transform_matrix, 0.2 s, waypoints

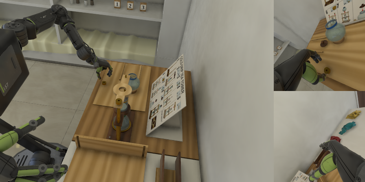R 442 -416 1307, 70 65 -29, 57 -75 -33, 96, tips 15 -12 123, 21 106 124, 4 106 125, -13 107 122, -28 104 102. L 418 373 856, 1 1 -100, -80 -60 -1, 46, tips 15 -16 124, 24 -78 125, 6 -77 125, -10 -41 66, -21 -39 59. Base. Camera 607 -656 1699, 2 73 -68, 100 4 7
right matrix: 0.432 0.568 0.700 0.442 -0.069 -0.753 0.654 -0.416 0.899 -0.331 -0.286 1.307; gripper: 0.096; thumb: 0.015 -0.012 0.123; index: 0.021 0.106 0.124; middle: 0.004 0.106 0.125; ring: -0.013 0.107 0.122; little: -0.028 0.104 0.102
left matrix: 0.604 -0.797 0.011 0.418 -0.797 -0.604 0.006 0.373 0.002 -0.013 -1.000 0.856; gripper: 0.046; thumb: 0.015 -0.016 0.124; index: 0.024 -0.078 0.125; middle: 0.006 -0.077 0.125; ring: -0.010 -0.041 0.066; little: -0.021 -0.039 0.059
base: 0.000 0.000 0.000

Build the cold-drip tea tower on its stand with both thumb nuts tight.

right matrix: 0.432 0.568 0.700 0.442 -0.069 -0.754 0.654 -0.416 0.899 -0.331 -0.286 1.307
left matrix: 0.602 -0.798 0.010 0.418 -0.799 -0.602 0.009 0.373 -0.001 -0.014 -1.000 0.853; ring: -0.010 -0.041 0.065; little: -0.022 -0.039 0.059
